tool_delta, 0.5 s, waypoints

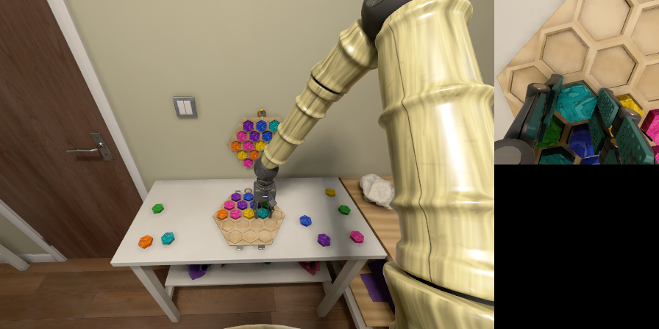R 66 625 520, 0 100 1, -100 0 -3, 43. Base. Head -13 36. Camera 659, 0 59 81, 100 0 0

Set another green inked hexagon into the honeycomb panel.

R500499493499500500515 B500500500
